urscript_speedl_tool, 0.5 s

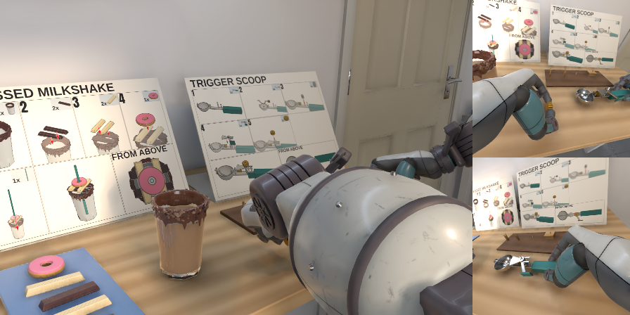R 301 375 901, -57 72 -41, -58 0 82, 8, tips 23 38 153, 24 77 155, 9 55 78. L 104 366 697, 44 80 41, 68 0 -73, 7, tips 24 -38 132, 26 -76 135, 9 -56 80. Camera 396, 1 29 96, 100 -2 0

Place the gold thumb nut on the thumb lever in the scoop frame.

speedl(in_tool([-0.003, 0.000, 0.004, 0.00, 0.00, 0.00]), a=5) # right
rq_move(255) # right
set_thumb([-0.001, -0.002, 0.002]) # right
set_index([0.000, 0.000, 0.000]) # right
set_middle([0.000, 0.000, 0.000]) # right
speedl(in_tool([0.075, -0.027, 0.009, -0.04, -0.64, 0.24]), a=5) # left
rq_move(248) # left
set_thumb([0.002, 0.001, 0.002]) # left
set_index([0.002, 0.001, 0.000]) # left
set_middle([0.000, 0.002, 0.002]) # left
